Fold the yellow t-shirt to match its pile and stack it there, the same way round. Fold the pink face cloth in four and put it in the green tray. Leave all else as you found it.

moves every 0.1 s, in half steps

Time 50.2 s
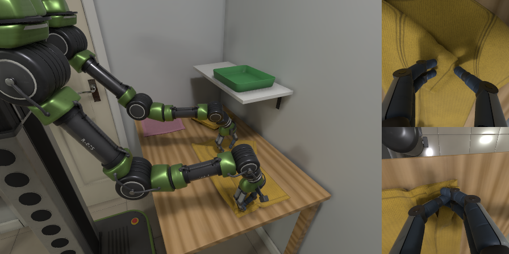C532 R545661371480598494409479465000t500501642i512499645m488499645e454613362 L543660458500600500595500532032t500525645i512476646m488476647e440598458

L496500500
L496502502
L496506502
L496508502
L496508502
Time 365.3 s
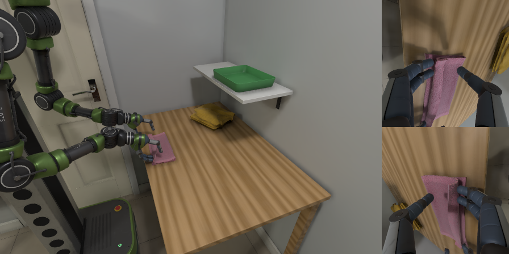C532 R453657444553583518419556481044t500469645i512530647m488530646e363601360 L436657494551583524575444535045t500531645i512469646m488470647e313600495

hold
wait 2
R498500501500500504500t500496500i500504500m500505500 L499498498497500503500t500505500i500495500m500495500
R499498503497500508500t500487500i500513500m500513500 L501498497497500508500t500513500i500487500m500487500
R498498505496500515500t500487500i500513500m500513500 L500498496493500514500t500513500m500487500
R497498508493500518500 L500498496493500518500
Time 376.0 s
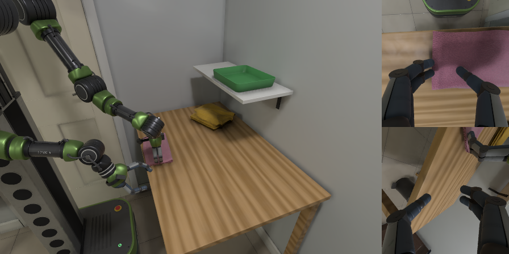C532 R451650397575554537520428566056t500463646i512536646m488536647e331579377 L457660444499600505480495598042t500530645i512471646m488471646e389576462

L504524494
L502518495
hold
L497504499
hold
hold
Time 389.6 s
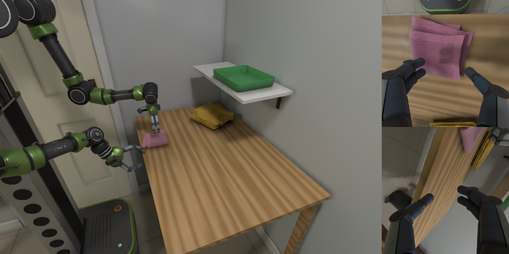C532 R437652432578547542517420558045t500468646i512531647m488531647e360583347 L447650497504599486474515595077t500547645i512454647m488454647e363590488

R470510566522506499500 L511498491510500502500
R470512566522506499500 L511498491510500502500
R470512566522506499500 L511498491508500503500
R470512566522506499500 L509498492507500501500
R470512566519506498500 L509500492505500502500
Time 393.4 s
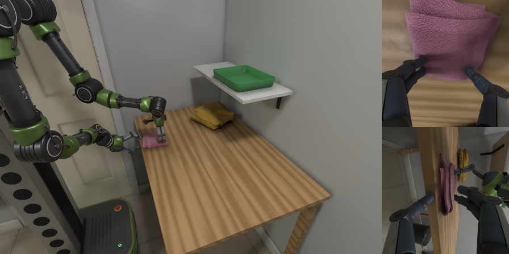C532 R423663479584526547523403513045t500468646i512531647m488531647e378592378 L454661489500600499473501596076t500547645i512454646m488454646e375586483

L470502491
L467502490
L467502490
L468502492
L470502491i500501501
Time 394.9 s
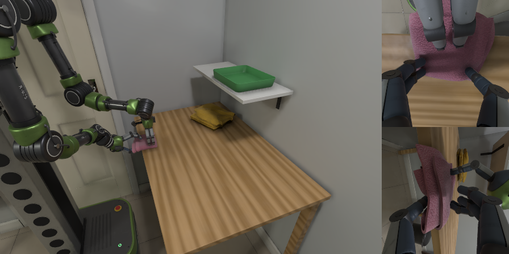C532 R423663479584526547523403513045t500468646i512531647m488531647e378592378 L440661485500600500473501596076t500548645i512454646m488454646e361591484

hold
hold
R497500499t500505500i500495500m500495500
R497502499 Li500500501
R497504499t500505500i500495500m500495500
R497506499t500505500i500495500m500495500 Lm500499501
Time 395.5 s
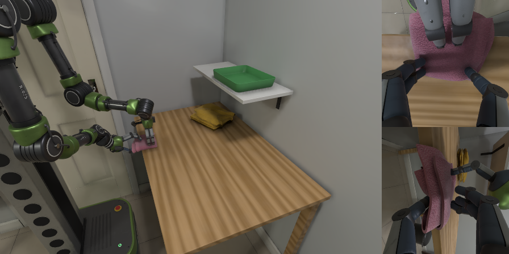C532 R423663479584526547523403513035t500473646i512526647m488526647e378592378 L439661485500600500473500596076t500547646i512454647m488454646e360591484

R497506499t500505500i500495500m500495500
R497506499t500505500i500495500m500495500 Lt500500499
R497504499t500505500i500495500m500495500
R497504499t500505500i500495500m500495500
R497504499t500506500i500495500m500495500
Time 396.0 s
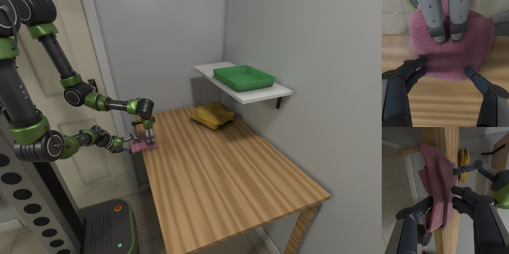C532 R423665479584526547523403513022t500479646i512519647m488518647e378592379 L439661485500600500473501596076t500547645i512454647m488454647e360591484

R497506499t500506500i500494500m500495500
R497506499t500506500i500494500m500495500 Lm500500499
R497506499t500506500i500494500m500495500
Rt500507500i500494500m500495500
Rt500507499i500493499m500494499 Lt500500501i500499500
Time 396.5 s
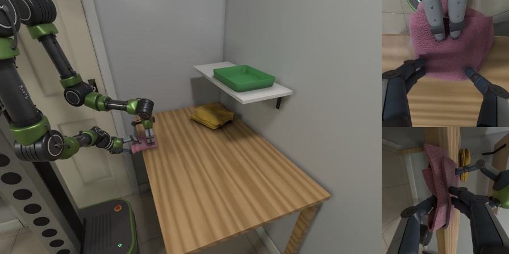C532 R422666479584526547523403513011t500485647i512513648m488514648e379592379 L439661485500600500473501596076t500547645i512454647m488454646e361591484

Rt500508499i500492499m500493499
Rt500509498i500491498m500493499
Rt500504499i500496498m500492499
Rt500512495i500489495m500491496
Rt500527486i500477489m500479490
Rt500538474i500467481m500469482 Lm500500501
Rt500540471i500464479m500466480
Rt500538472
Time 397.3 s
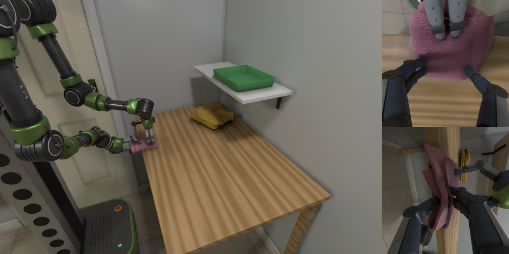C532 R422666479584526547522403513004t500490645i512511647m488511647e378592379 L439661485500600500473501596076t500547645i512454647m488454647e361591484

Lt500501499
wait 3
L498492501i500500499
L497480503
L497466508502500499500m500500499
L499454518502500495500
L498450536501500493500t500499501i500500501
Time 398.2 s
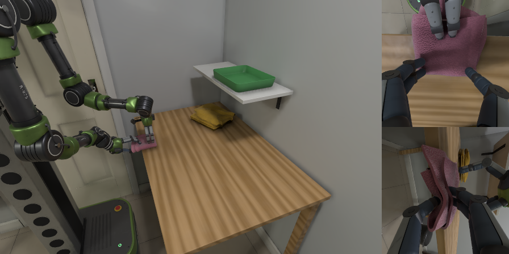C532 R422666479584526547522403513004t500490645i512511647m488511647e379592379 L439657486501600500473500596077t500548645i512454646m488454646e359591485

L498450555501500488500
R502496499 L496456571501500487500
R504490498 L494464581500500485500
R505480498 L494468586499500483500
R509468496501500497500 L492472586498500481500
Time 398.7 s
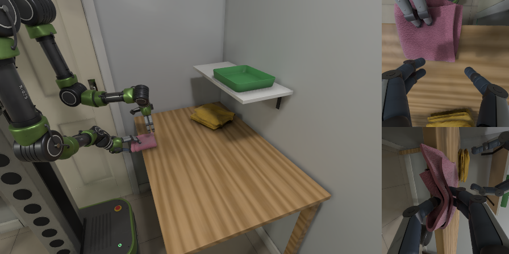C532 R422664479584526547523403513003t500490645i512510647m488511647e378592378 L439648500510599500474503596076t500547646i512454647m488454646e352592487

R515452495 L489474585500500480500
R518438492t500534477i500469483m500471484 L489474584501500478500
R526426489t500529482i500473486m500475487 L487476575502498480500
R534422483501502497500t500524487i500478490m500479490 L488480567502498480500
R540422481t500520490i500481492m500483492 L489484555503498481500
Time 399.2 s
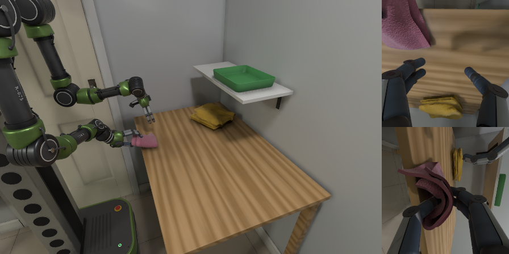C532 R427652477584525547522403512004t500490645i512511647m488511647e378592372 L437643517524597499474507596076t500547646i512454647m488454646e343592488

R543424479 L490488548502498484500
R545424478500502500500t500522488i500479490m500481491 L493490538503500486500
R547424477t500526485i500476488m500478489 L492490532501500488500
R548426479t500529482i500473486m500475487 L493492525502500490500
R548426481501502497500t500532479i500471484m500472485 L494492520
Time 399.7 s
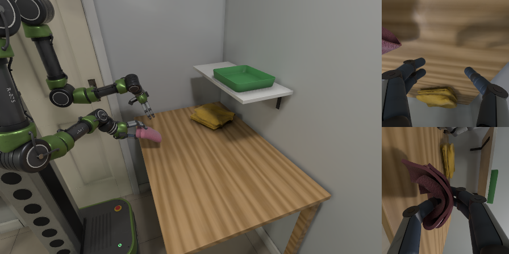C532 R437637473585525547522403512004t500490645i512511648m488511647e375591366 L436641525533594500474509596076t500547646i512454647m488454646e338592487

R552428484t500535476i500468482m500469483 L494494516502498495500
R553426486502504499500t500538472i500465479m500467480 L494494511
R556428489500504500500 L494496511
R557430490t500534478i500469483m500471484 L495496509501500497500
R558432492t500529482i500473486m500475487 L495496509501500497500
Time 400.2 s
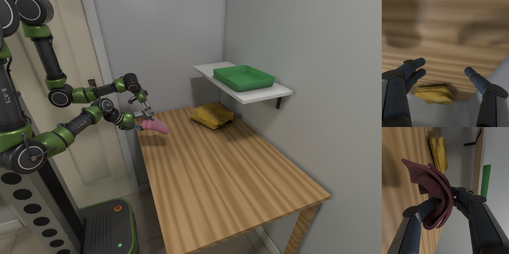C532 R448622470586525545522403511003t500490645i512510647m488511647e372591367 L435640528536593501474509596076t500547646i512454647m488454646e337592486

R558432492500502500500t500524487i500478489m500479490 L494496507500500496500
R560432491498502501500t500520490i500481492m500483492 L494496507
R560434493 L495496504501500497500
R563434494498502501500 L496496506
R564436496
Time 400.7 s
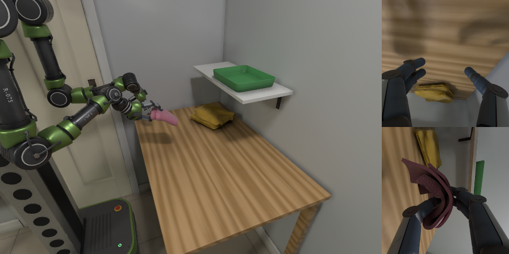C532 R461609469586526544523403512004t500489645i512511648m488511647e373592374 L435639529538593502474509596076t500547646i512454647m488454646e336592486

R565436498501504502500 L497498503
R563438499
R558444498499502503500 L498498501
R549452498498502501500
R539462498 L498498501
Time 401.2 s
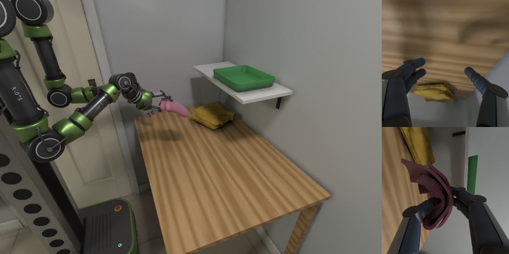C532 R474597469586527543524404512004t500489645i512511648m488511647e378592383 L435639530538593502474509596076t500547646i512454647m488454646e336592486

R528472499
R517482499
hold
hold
hold
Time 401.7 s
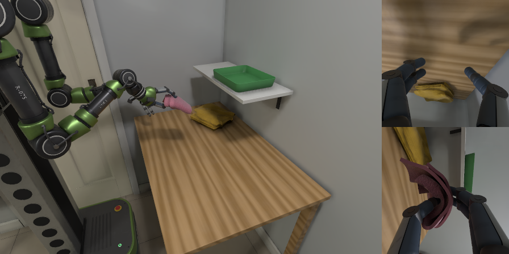C532 R478593469586527542524404512004t500489645i512511648m488511647e381592387 L435639530538593502474509596076t500547646i512454647m488454646e336592486

hold
hold
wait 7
L497496499
R497488499e501490502 L497488499e497490499
R497474499e501474502 L497474499e497474499
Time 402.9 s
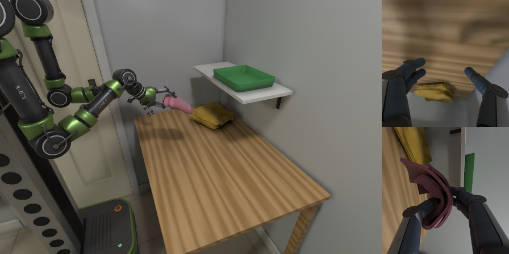C532 R478593469586527542524404512004t500489645i512511648m488511647e381592387 L434638530538593502474509596076t500547646i512454647m488454646e336592486

R497454499e501458502 L499456498e500458500
R499440498e503448503 L499440498e500448500
R498432496e504444505 L499432498e500446500
R499434498e504444505 L499434498e500444500
R497440499e503444503 L499440498e500444500
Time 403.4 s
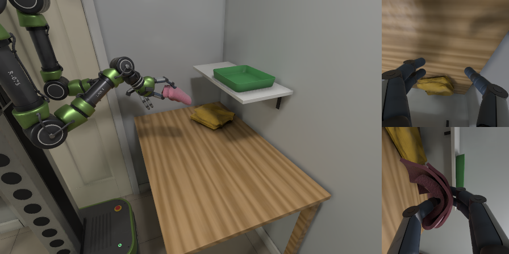C532 R478580469586527542524404512004t500489645i512511648m488511647e381582387 L434626530538593502474509596076t500547646i512454647m488454646e336582486

R497442499e501444502 L499444498e500444500
R497446499e500444500 L497446499e500444500
R497446499e500444500 L497446499e500444500
R499446498e501444502 L497444499e500444500
R499444498e501444502 L497444499e500444500
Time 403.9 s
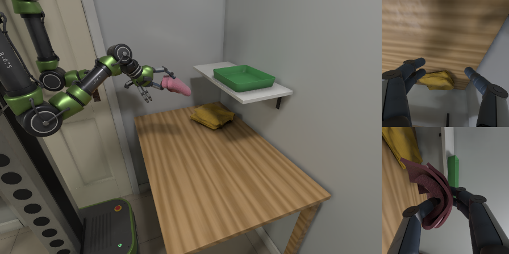C532 R478569469586527542524404512004t500489645i512511648m488511647e381571387 L434615530538593502474509596076t500547646i512454647m488454646e336571486

R499448498e500444500 L499448498e500444500
R497460499e499450498 L499462498e497450499
L499478498
hold
hold
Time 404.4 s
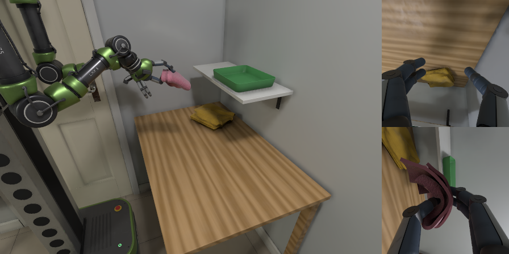C532 R478563469586527542524404512004t500489645i512511648m488511647e381562387 L434610530538593502474509596076t500547646i512454647m488454646e336562486

hold
hold
B504500500
B515500500
B530500500
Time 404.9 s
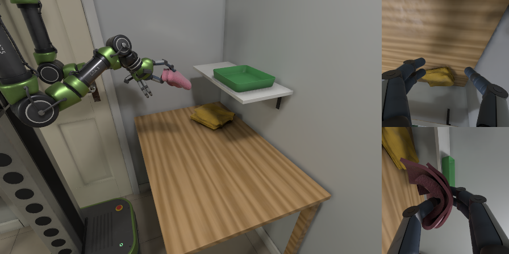C532 R479562470587527542524404512004t500489645i512511648m488511647e383562387 L437609531538592502474509596076t500547646i512454647m488454646e338562487

L505502502500500500500 B541500500
R515506504499500503500 B547500499
B546500499
R502500499 B539500500
B525500500
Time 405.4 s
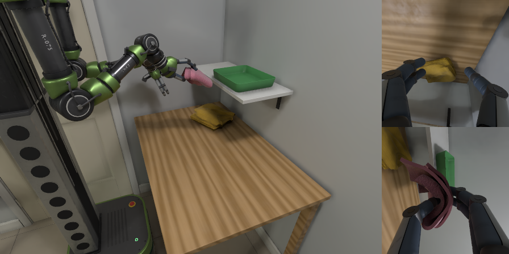C532 R504564478586529542526404513004t500489645i512511648m488511647e404562395 L460610539537593502474509596076t500547646i512454647m488454646e358562494

B510500500
hold
hold
hold
hold
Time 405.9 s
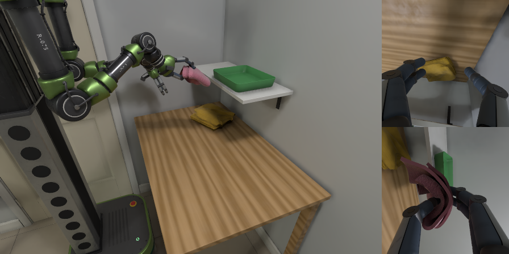C532 R500562477586527542524404512004t500489645i512511648m488511647e405562395 L458609538538592502474509596076t500547646i512454647m488454646e360562494

hold
hold
hold
hold
hold
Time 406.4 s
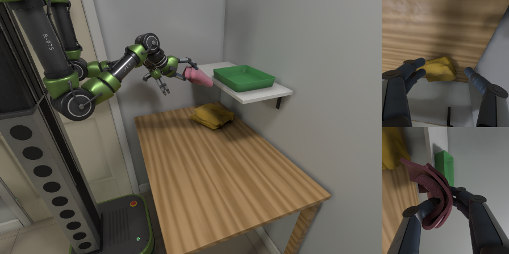C532 R503563478586528542525404512004t500489645i512511648m488511647e406562395 L460609539538593502474509596076t500547646i512454647m488454646e361562494

hold
hold
hold
hold
hold
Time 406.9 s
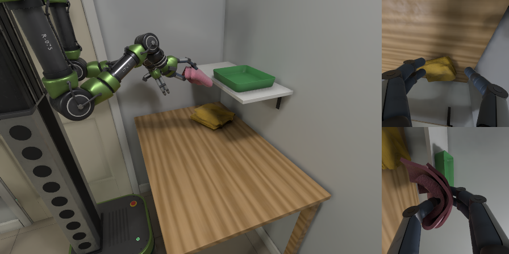C532 R503564478586528542525404512004t500489645i512511648m488511647e406562395 L460609539538593502474509596076t500547646i512454647m488454646e361562494

hold
hold
hold
hold
hold
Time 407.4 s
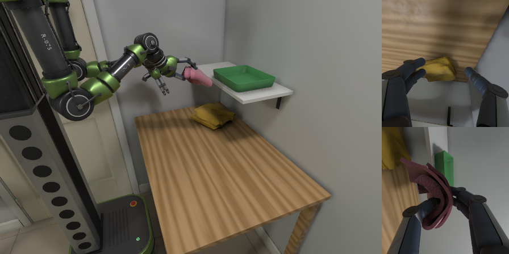C532 R502563477586528542525404512004t500489645i512511648m488511647e406562395 L459609539538592502474509596076t500547646i512454647m488454646e361562494

hold
R502490499
R504482500501500497500
R512468501503498497500
R517460504
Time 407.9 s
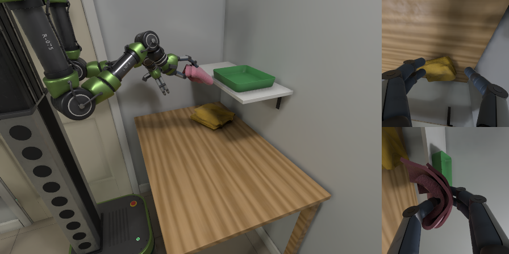C532 R504560478586526543524404512004t500489645i512511648m488511647e407562396 L459609539538592502474509596076t500547646i512454647m488454646e361562494

R527448508503498497500
R536442508501498497500
R546440510501496497500
R551444512501496497500
R559452516
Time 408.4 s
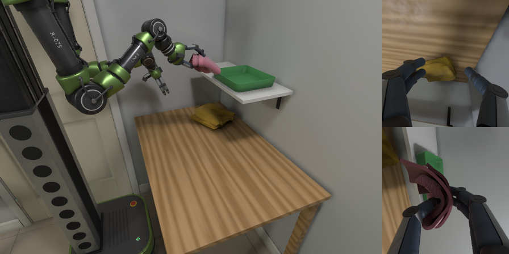C532 R512549480586525545522403511004t500489645i512511648m488512647e414561403 L459609539538592502474509596076t500547646i512454647m488454646e361562494

R563462518500496500500
R569470518499496503500
R570476520497496503500
R573480518496496506500
R574482520495496509500
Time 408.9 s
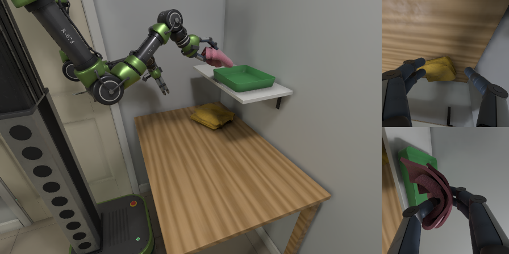C532 R527544485584527547524404513004t500489645i512511648m488511647e427557412 L459609539538592502474509596076t500547646i512454647m488454646e361562494

R574484520494496511500
R572486521494496511500
R573490523492496512500
R574492520491496515500
R575498522489496516500
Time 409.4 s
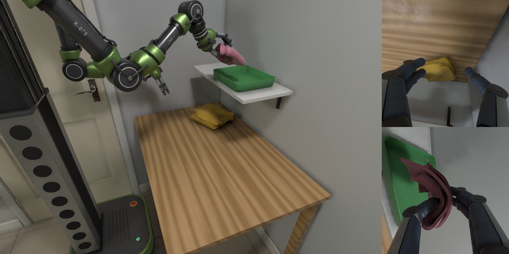C532 R543542490580537548532407519005t500489645i512511648m488511647e442549421 L459609539538592502474509596076t500547646i512454647m488454646e360562494

R572502521488496518500
R568508520487496521500
R565510519487496521500t500523488i500480490m500481491
R558514518487496521500i500480491m500482492
R555516515487496521500m500481492
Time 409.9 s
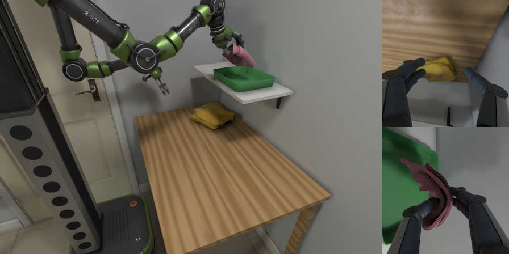C532 R557545494572552546544415528004t500489646i512510647m488511647e457536429 L460609539538592502474509596076t500547646i512454647m488454646e360562494

R547518512486498523500t500526485i500477489m500478490
R542518512486498523500t500530482i500474487m500475488
R537520510485500522500t500533479i500471485m500473486
R533522510485500522500t500536475i500469482m500470483
R527522506486500519500t500539472i500466480m500468481
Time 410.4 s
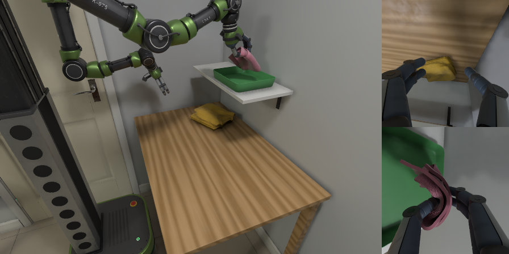C532 R566550497562567540556426537003t500489646i512509647m488510647e469521435 L459609539538592502474509596076t500547646i512454647m488454646e360562494

R519520505488500518500
R512516501490500513500i500467480
R506510499493500510500t500536475i500469482m500471484
R501506497496500506500t500532480i500473486m500475487
Rt500527485i500478489m500479490
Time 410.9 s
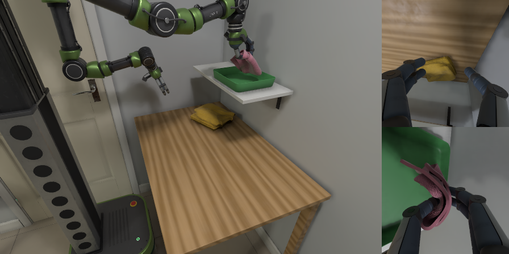C532 R568554498556574537562433541004t500489646i512509647m488510646e475509438 L459609539538592502474509596076t500547646i512454647m488454646e360562494

Rt500522489i500482492m500484493
Rt500521489
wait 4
R496496495
hold
hold
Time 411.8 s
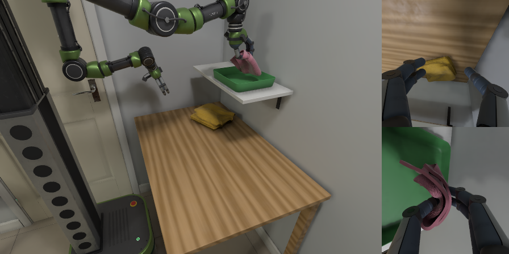C532 R568553497556574536562433541004t500488646i512509647m488510647e475509438 L459609539538592502474509596076t500547646i512454647m488454646e360562494

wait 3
R500502500502502499500
R503504501501504497500
R507512501502506495500
R508516503504508494500
R508522503504508494500
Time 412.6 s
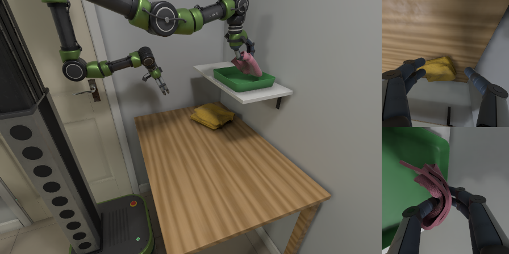C532 R570555498559573536562431538004t500488646i512509647m488510647e475509438 L459609539538592502474509596076t500547646i512454647m488454646e360562494

R505524502504508494500
R500526500503506497500
R496526495502506499500
R490524493
R485522491499504503500
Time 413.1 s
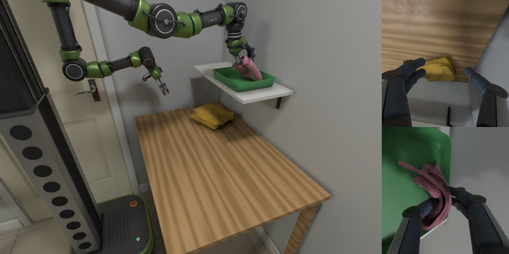C532 R570561498562571534562430534004t500488646i512509647m488510647e474511438 L459609539538592502474509596076t500547646i512454647m488454646e360562494

R483522490
R481522491
R480520489498500501500
R480520489499500503500
R480520489
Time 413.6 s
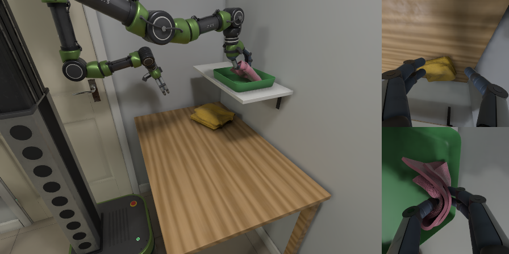C532 R567566497561572533563431534004t500488646i512509647m488510647e471516437 L459609539538592502474509596076t500547646i512454647m488454646e360562494

R480520489499500503500
R483516490
R486510493
R489506494
hold
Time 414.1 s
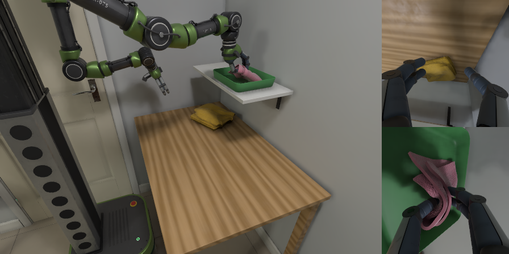C532 R564569495560573532564432535004t500488646i512509647m488510647e469520436 L459609539538592502474509596076t500547646i512454647m488454646e360562494

hold
hold
R497500497
R493504494499500503500
R489508494
R485512491
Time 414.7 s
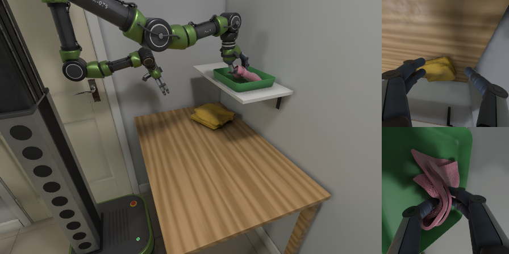C532 R563570495560574532565432535004t500488646i512509647m488510647e469520435 L459609539538592502474509596076t500547646i512454647m488454646e360562494

R484514489
R484516489
R485512491499500503500
R488510492
hold
